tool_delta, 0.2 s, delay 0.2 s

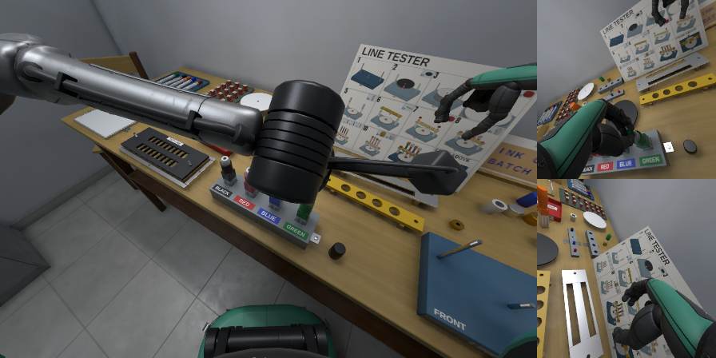R 405 226 332, 0 100 0, -23 0 97, 47, tips 15 16 124, 24 77 125, 6 78 125, -10 40 66, -22 39 60. L 78 274 188, 9 100 -1, -27 1 -96, 2, tips 15 -40 124, 24 -59 126, 6 -55 124, -10 -43 56, -22 -42 51. Base. Camera 427, 0 78 63, 100 -1 0

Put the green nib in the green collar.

R500500500500500500501t500500500i500500500m500499500r500500500l500500500 L500501505500500500498t502493498i499508497m500501500r500500500l500500500 B500500500
